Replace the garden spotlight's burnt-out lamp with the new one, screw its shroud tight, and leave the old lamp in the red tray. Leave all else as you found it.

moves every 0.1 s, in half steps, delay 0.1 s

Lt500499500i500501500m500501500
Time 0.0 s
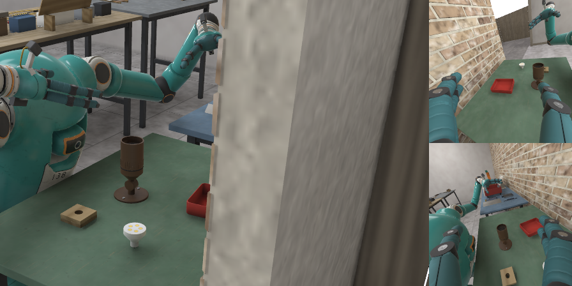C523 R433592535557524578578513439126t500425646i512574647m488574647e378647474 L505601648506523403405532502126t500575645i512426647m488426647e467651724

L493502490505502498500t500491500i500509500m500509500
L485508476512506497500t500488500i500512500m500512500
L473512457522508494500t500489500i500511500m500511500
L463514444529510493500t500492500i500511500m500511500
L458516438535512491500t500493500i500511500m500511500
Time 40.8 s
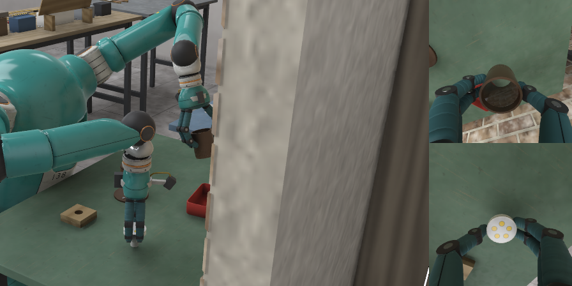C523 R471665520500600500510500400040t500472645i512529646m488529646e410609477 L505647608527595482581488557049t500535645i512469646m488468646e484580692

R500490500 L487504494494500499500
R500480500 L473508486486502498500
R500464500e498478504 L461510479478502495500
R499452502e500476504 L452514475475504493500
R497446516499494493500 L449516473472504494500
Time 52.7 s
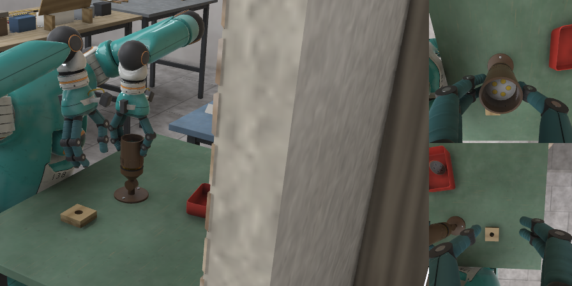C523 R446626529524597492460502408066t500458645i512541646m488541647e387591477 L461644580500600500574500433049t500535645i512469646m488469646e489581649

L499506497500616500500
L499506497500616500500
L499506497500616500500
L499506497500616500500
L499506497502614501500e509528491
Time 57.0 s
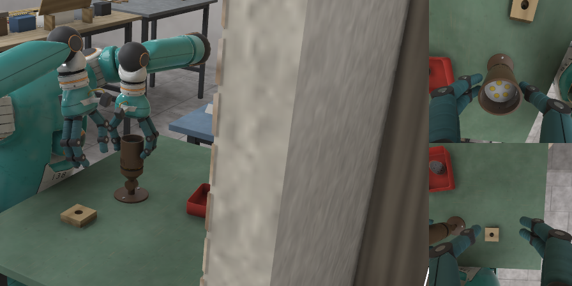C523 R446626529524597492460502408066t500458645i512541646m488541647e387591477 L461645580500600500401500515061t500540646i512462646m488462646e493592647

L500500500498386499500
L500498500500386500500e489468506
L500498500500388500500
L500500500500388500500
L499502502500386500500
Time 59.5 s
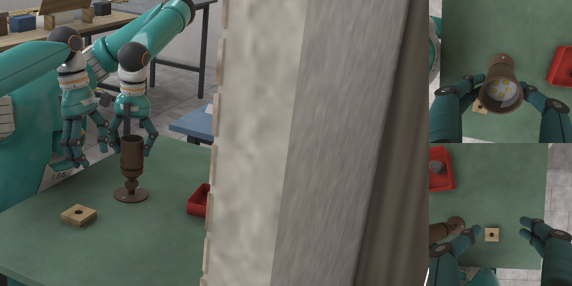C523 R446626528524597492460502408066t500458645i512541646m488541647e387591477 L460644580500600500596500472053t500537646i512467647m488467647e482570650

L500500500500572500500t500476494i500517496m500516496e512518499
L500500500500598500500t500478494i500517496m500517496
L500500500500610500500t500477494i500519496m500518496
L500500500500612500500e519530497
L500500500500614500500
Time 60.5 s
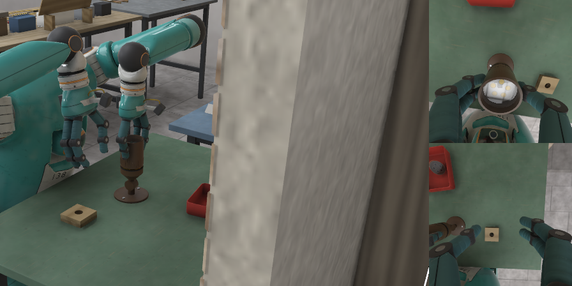C523 R446626528524597492460502408066t500458645i512541646m488541647e387591477 L461645580500600500448500415049t500534645i512468646m488468646e491586648

L501500498500612500500e510526493
L501500498500614500500
L501500498500614500500
L501500498500612500500e506524492
L501500498500614500500
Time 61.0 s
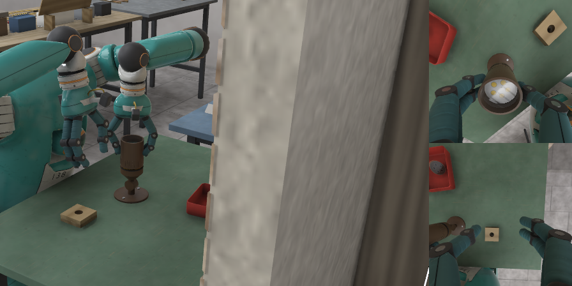C523 R446626529524597492460502408066t500458645i512541646m488541647e387591477 L461645580500600500400500502049t500534645i512468646m488468646e494593647

L499500497500614500500
L499500497500612500500
L499500497500612500500e504522491
L499500497500614500500
L499500497500612500500
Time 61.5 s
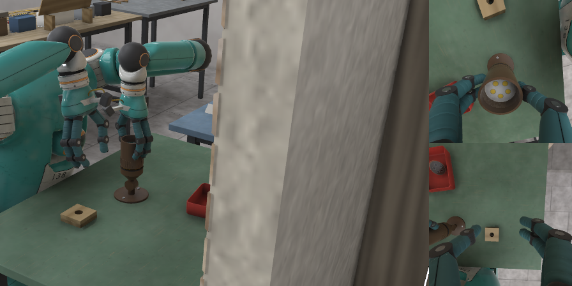C523 R446626529524597492460502408066t500458645i512541646m488541647e387591477 L461645580500600500451500587049t500534645i512468646m488468646e495600645

L499500497500602500500
L499500497500584500500e500512491
L499498497500550500500
L499500497500518500500
hold
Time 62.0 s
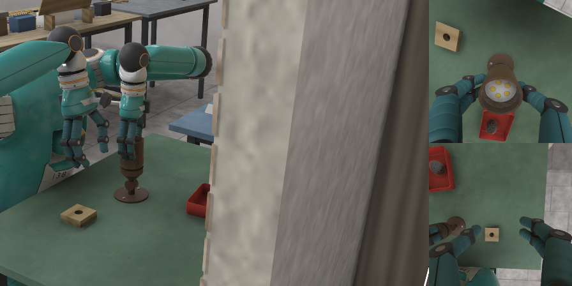C523 R446626529524597492460502408066t500458645i512541646m488541647e387591477 L461645580500600500520500598049t500535645i512468646m488468646e496604644

hold
L498498499500496500500t500488497i500509498m500509498
L498498499500494500500t500499500i500501500m500501500
L499500497500488500500t500501500i500499500m500499500
L498500499500478500500t500502500i500497500m500497500
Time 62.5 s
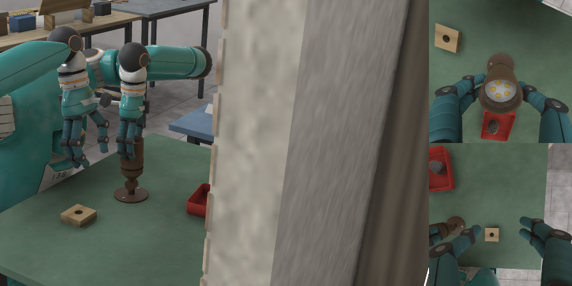C523 R446626528524597492460502408066t500458645i512541646m488541647e387591477 L461645580500600500518500598052t500536645i512467647m488468647e496604644

L500500500500442500500t500503500i500496500m500496500
L500500500500406500500t500504500i500494500m500494500
L500500500500390500500e497472507
L500500500500388500500t500501500i500497500
L500498500500388500500
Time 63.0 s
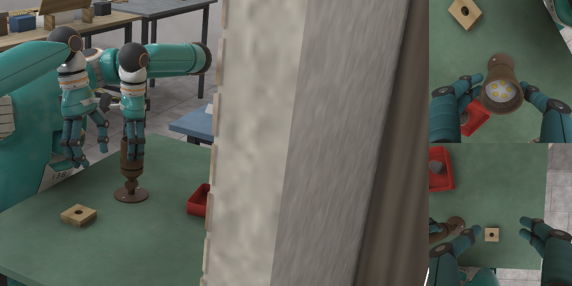C523 R446626528524597492460502408066t500458645i512541646m488541647e387591477 L461645580500600500450500586062t500541646i512461647m488462647e495598645

L500500500500386500500t500499500
L499500502500386500500e493470510
L500500500498386499500
L500500500498388499500
L500500500500388500500
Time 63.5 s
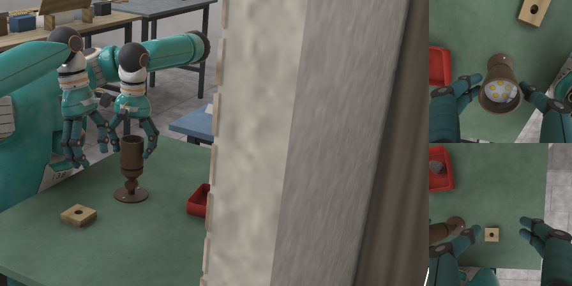C523 R446626528524597492460502408066t500458645i512541646m488541647e387591477 L461645580500600500400500500062t500540646i512461647m488461646e493592647

L500500500500386500500e490470507
L500500500500386500500
L500500500500388500500
L500500500500388500500e487466510
L500498500498386499500
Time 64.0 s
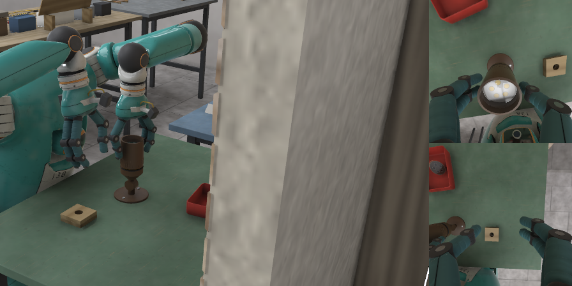C523 R446626529524597492460502408066t500458645i512541646m488541647e387591477 L461645580500600500450500414062t500540646i512461647m488461646e490584648

L500500500498386499500
L500500500500388500500
L502500501500388500500
L500500500500386500500e481464505
L499500502500386500500
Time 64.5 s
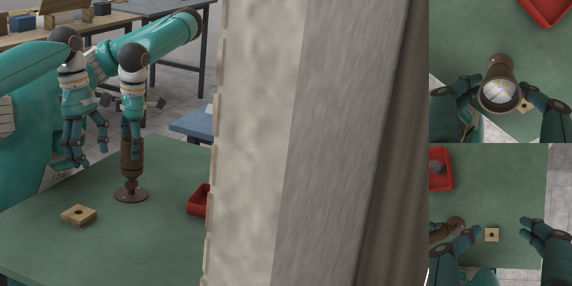C523 R446626528524597492460502408066t500458645i512541646m488541647e387591477 L461645580500600500550500413062t500540646i512461647m488461646e486576649

L500498500500388500500
L500500500500394500500
L500500500500428500500
L500500500500468500500
L500500500500490500500
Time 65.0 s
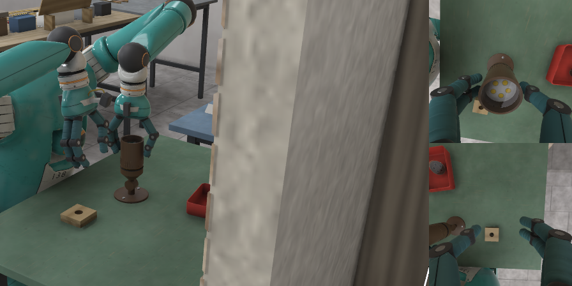C523 R446626528524597492460502408066t500458645i512541646m488541647e387591477 L461645580500600500598500479062t500540646i512461647m488461646e482570649

hold
hold
L500500500500504500500t500496500i500504500m500504500
Lt500495500i500505500m500505500e497496503
L500500500500506500500t500495500i500505500m500505500
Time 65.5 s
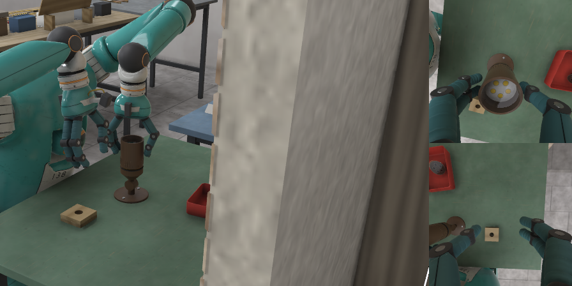C523 R446626528524597492460502408066t500458645i512541646m488541647e387591477 L461645580500600500598500480059t500539646i512463647m488463647e482569649

L500500500500506500500t500495500i500505500m500505500
L500500500500508500500t500500499i500505500m500505500
L500500500500512500500i500501500m500501500
L500500500500526500500t500491498i500506499m500505499
L500500500500542500500t500482497i500511498m500511498
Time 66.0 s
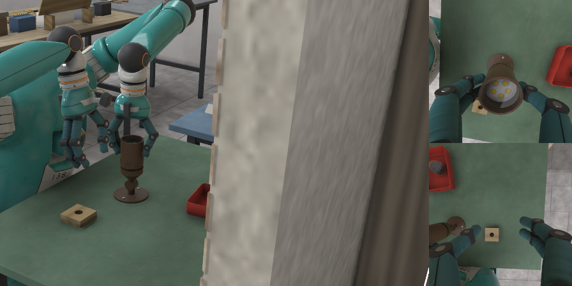C523 R446626528524597492460502408066t500458645i512541646m488541647e387591477 L460645580500600500596500472053t500537645i512467647m488467647e483570649

L500500500500572500500t500476494i500517496m500516496
L500500500500598500500m500517496
L500500500500610500500t500477494i500518496m500518496e518528499
L500500500500614500500
L500500500500614500500
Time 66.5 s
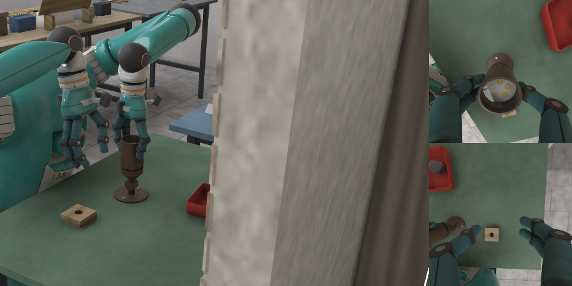C523 R446626528524597492460502408066t500458645i512541646m488541647e387591477 L461645580500600500547500412049t500534645i512467647m488468646e487578649

L500500500500614500500
L500500500500614500500e514528498
L500500500500612500500
L500500500500612500500
L502500501500614500500e511526496
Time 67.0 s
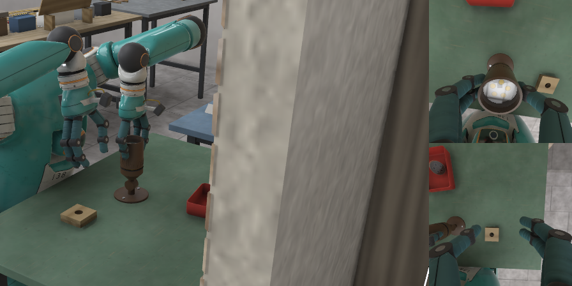C523 R446626529524597492460502408066t500458645i512541646m488541647e387591477 L460645580500600500448500415049t500534645i512467647m488468646e491586648

L500500500500614500500
L500500500501614498500
L501500498500612500500
L501500498502612501500e508526492
L501500498500614500500
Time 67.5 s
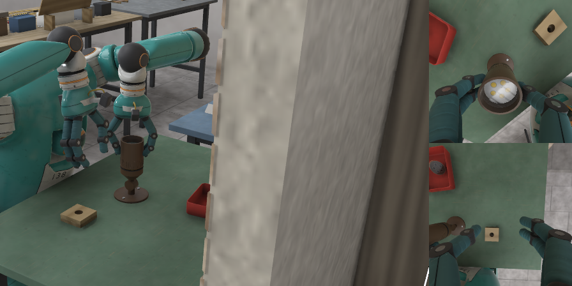C523 R446626529524597492460502408066t500458645i512541646m488541647e387591477 L461645580500600500400500502049t500534645i512468647m488468646e494594647

L501500498500614500500
L501498498500614500500e505522493
L501498498500614500500
L498500499500614500500
L498500499500610500500
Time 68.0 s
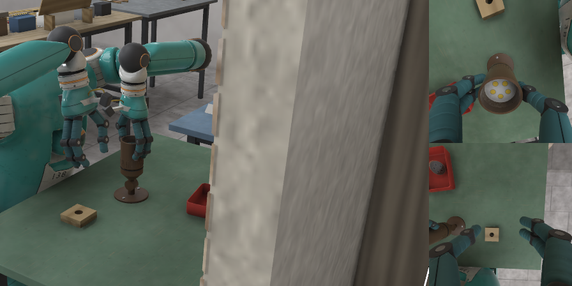C523 R446626529524597492460502408066t500458645i512541646m488541647e387591477 L461645580500600500452500588049t500534645i512468647m488468646e496601645

L498498499500600500500
L498498499500584500500e501512494
L498500499500550500500
L498498499500518500500
hold
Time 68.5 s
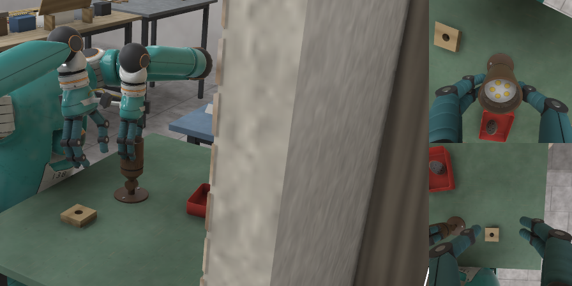C523 R446626529524597492460502408066t500458645i512541646m488541647e387590477 L461645580500600500520500598049t500534645i512468647m488468646e496605644

hold
L498498499498498499500t500483496i500513497m500513497
L498498499498494499500t500494499i500505499m500505499
L498498499500488500500t500501500i500499500m500499500
L498498499500476500500t500502500i500498500m500498500
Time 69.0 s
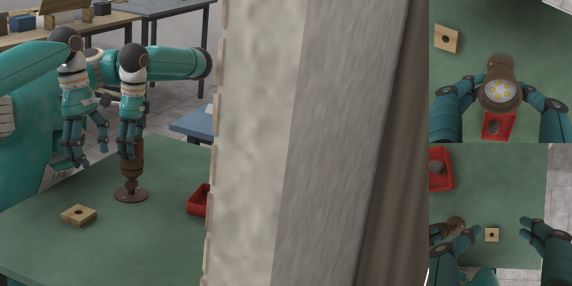C523 R446626529524597492460502408066t500458645i512541646m488541647e387590477 L461645580500600500518500598050t500535645i512467647m488468647e496604644

L500500500500442500500t500503500i500497500m500497500
L500500500500408500500t500503500i500495500m500496500
L500500500500390500500t500504500i500495500m500495500e497470507
L500500500500388500500t500502500
L500500500500386500500
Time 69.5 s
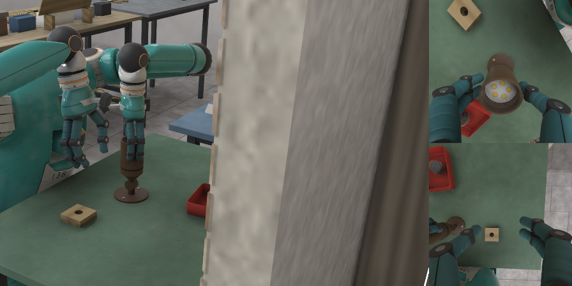C523 R446626528524597492460502408066t500458645i512541646m488541647e387591477 L461645580500600500450500587061t500540645i512462647m488463647e495599645

L500500500500386500500
L500500500500388500500e495472511
L500500500498388499500
L500500500498386499500
L500502500500386500500e491470509
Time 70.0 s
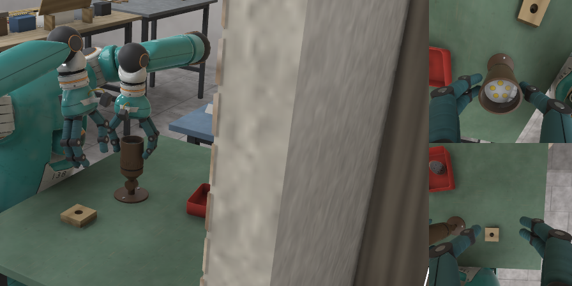C523 R446626529524597492460502408066t500458645i512541646m488541647e387590477 L461645580500600500400500500062t500540645i512461647m488461647e494592647

L500498500500388500500
L500498500500386500500
L500498500498386499500
L500500500498388499500
L500500500500388500500e486466507
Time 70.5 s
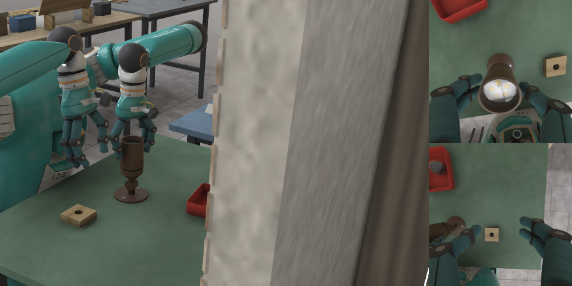C523 R446626528524597492460502408066t500458645i512541646m488541647e387591477 L461645580501600500450500414062t500540645i512461647m488461647e491585648

L500500500499386502500
L500500500500386500500
L500502500500388500500
L500500500500388500500e481468503
L500500500500386500500
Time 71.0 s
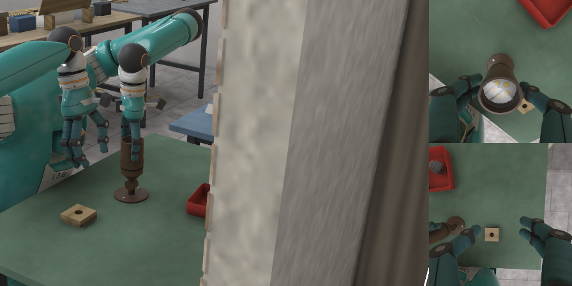C523 R446626528524597492460502408066t500458645i512541646m488541647e387591477 L461645580500600500549500413062t500540645i512461647m488461647e486576649

L500498500500386500500
L500498500500394500500e477464503
L500500500500430500500
L500500500500468500500
L500500500500490500500
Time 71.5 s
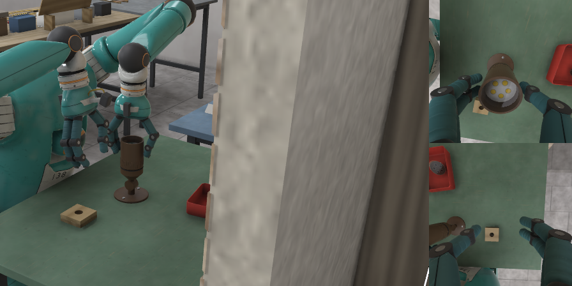C523 R446626529524597492460502408066t500458645i512541646m488541647e387591477 L460645580500600500598500479062t500540645i512461647m488461647e482570649

L502500501
hold
hold
L500500500500502500500t500496500i500504500m500504500
L500500500500504500500t500495500i500505500m500505500
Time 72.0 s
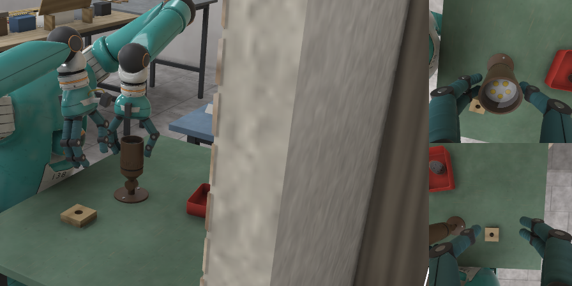C523 R446626528524597492460502408066t500458645i512541646m488541647e387591477 L461645580500600500598500480061t500540645i512462647m488462647e482570650

L500500500500506500500t500495500i500505500m500505500
L500500500500506500500t500495500i500505500m500505500
L500500500500508500500t500501500i500505500m500505500
L500500500500512500500t500499500i500501500m500501500
L500500500500526500500t500490498i500506499m500506499
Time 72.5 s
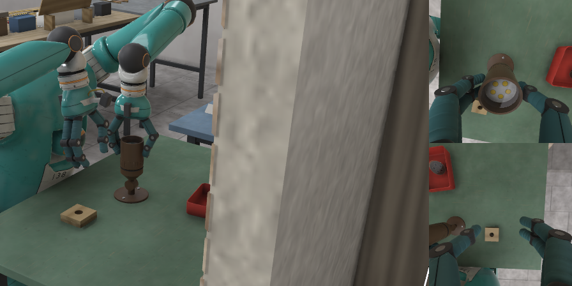C523 R446626528524597492460502408066t500458645i512541646m488541647e387591477 L461645580500600500596500473053t500537645i512467647m488466647e483570650

L500500500500542500500t500480495i500513497m500513497
L500500500500572500500t500474493i500519496m500519496
L500500500500598500500
L498500499500610500500t500475493i500519495m500520495
L498500499500614500500e516528498
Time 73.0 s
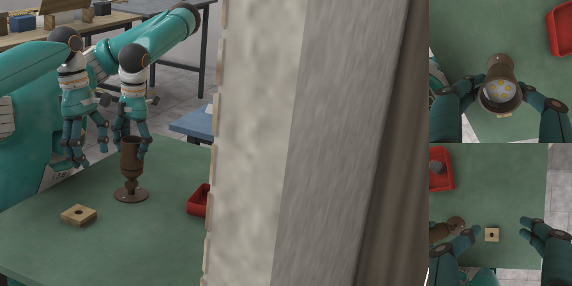C523 R446626528524597492460502408066t500458645i512541646m488541647e387591477 L461645580500600500556500417049t500534645i512468646m488467646e487577649

L500500500500614500500
L500498500500614500500
L500500500500614500500
L500500500500614500500e512526497
L500498500500612500500
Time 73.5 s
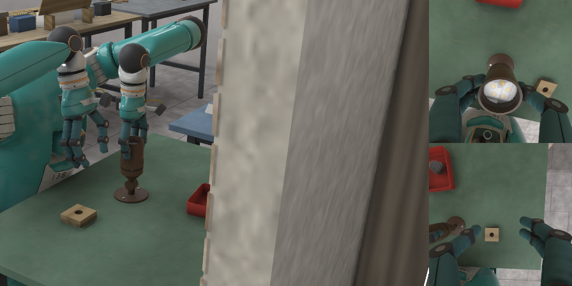C523 R446626529524597492460502408066t500458645i512541646m488541647e387591477 L461645580500600500456500410049t500534645i512468646m488467646e491585648

L500498500500612500500
L500500500500614500500
L500500500500614500500e507522494
L500498500500612500500
L501498498500612500500
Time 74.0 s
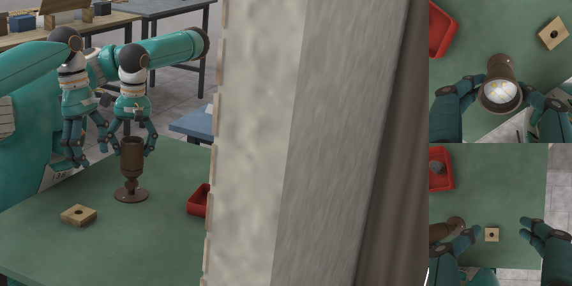C523 R446626528524597492460502408066t500458645i512541646m488541647e387591477 L461645580500600500400500492049t500534645i512468646m488467646e494592647

L501498498500606500500
L501498498500596500500
L501498498500584500500e501514492
L501498498500572500500
L499498497500560500500
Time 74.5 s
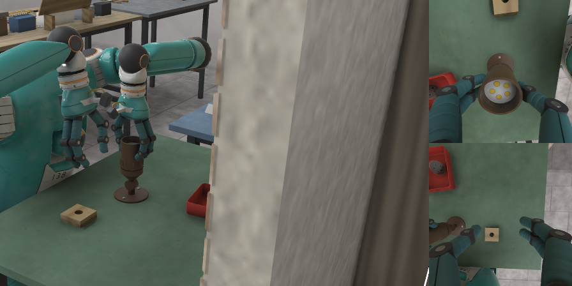C523 R446626529524597492460502408066t500458645i512541646m488541647e387591477 L461646580500600500428500569049t500534645i512468646m488468646e495598645

L499498497500548500500
L499498497500538500500
L499498497500530500500
L499498497500528500500
L499498497500528500500
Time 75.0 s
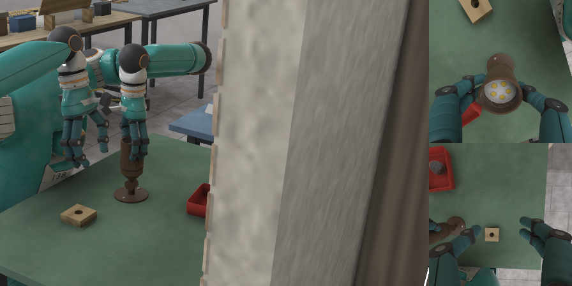C523 R446626529524597492460502408066t500458645i512541646m488541647e387591477 L461646580500600500456500590049t500534645i512468646m488468646e496601644

L499498497500528500500
L499498497500526500500
L499498497500520500500
L499498497500514500500
L499498497500512500500
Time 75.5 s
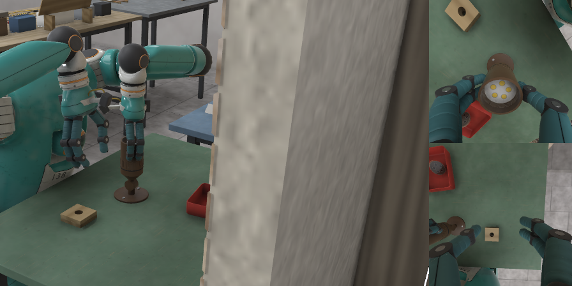C523 R446626529524597492460502408066t500458645i512541646m488541647e387591477 L461646580500600500473500596049t500534645i512468646m488468646e496603644

L499498497500512500500
L499498497500512500500e498494499
L501498498500510500500
L500500500500498500500
hold
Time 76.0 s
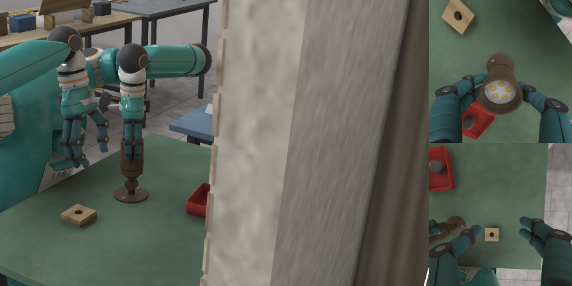C523 R446626529524597492460502408066t500458645i512541646m488541647e387590477 L460646580500600500477500597049t500535645i512468646m488468646e496602644

hold
hold
hold
L503500499500498500500t500484497i500511498m500512498
L502498501t500497500i500502500m500502500
L502498501500498500500t500501500i500499500m500499500e498488504
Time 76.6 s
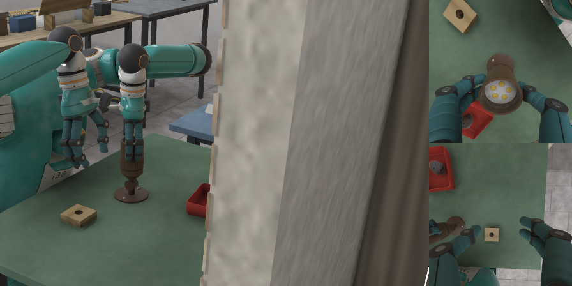C523 R446626528524597492460502408066t500458645i512541646m488541647e387590477 L460645580500600500476500597051t500535646i512468646m488467647e496602644

Lt500502500i500498500m500498500e498488504
Lt500503500i500497500m500497500
L500498500t500506500i500493500m500493500
L500492500t500514500i500485500m500486500
L500484500t500515500i500483500m500484500e496480505
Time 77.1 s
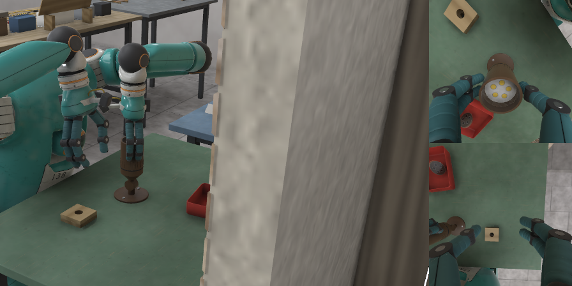C523 R446626528524597492460502408066t500458645i512541646m488541647e387591477 L461645580500600500475500597066t500543646i512460647m488459647e495600645

L500472500e494474504
L500462500e493474501
L500454500
L501452503
L504454515495500496500m500499500e492462527
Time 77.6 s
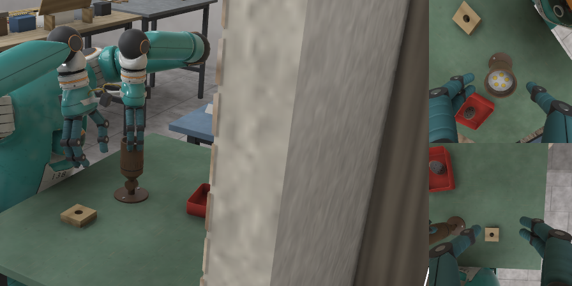C523 R446626528524597492460502408066t500458645i512541646m488541647e387591477 L461634580500600500475500597089t500554646i512448647m488448647e493593645

L510458533489500491500e493452556
L518468558486500487500e500466585
L522478578484500486500e504486605
L526490584482500486500e502502610
L524492579484500486500e497508610
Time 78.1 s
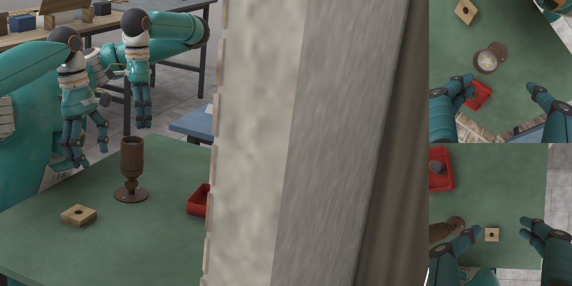C523 R446626529524597492460502408066t500458645i512541646m488541647e387591477 L466627596512598486476516596089t500554646i512448647m488447647e493586668

L520496564488500488500e493510591
L516498549491500491500e489508569
L508498526
L503500508
hold
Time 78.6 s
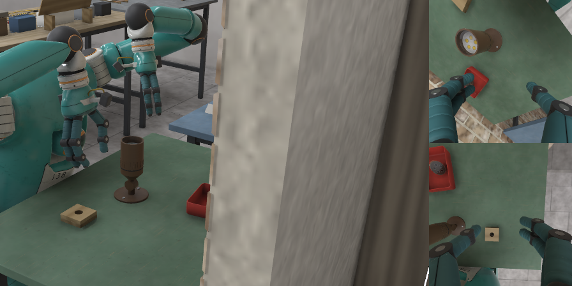C523 R446626529524597492460502408066t500458645i512541646m488541647e387591477 L469626606518596479478525594089t500554646i512448647m488447647e491588683

hold
hold
hold
hold
hold
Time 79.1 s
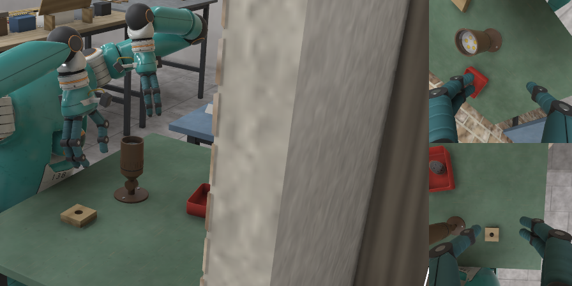C523 R446626528524597492460502408066t500458645i512541646m488541647e387591477 L469626606518596480477524594089t500554646i512448647m488447647e491588683

hold
hold
hold
hold
hold
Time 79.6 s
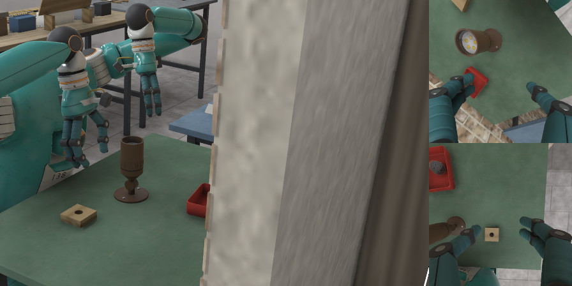C523 R446626529524597492460502408066t500458645i512541646m488541647e387591477 L469626606518596480477524594089t500554646i512448647m488447647e491588683

done
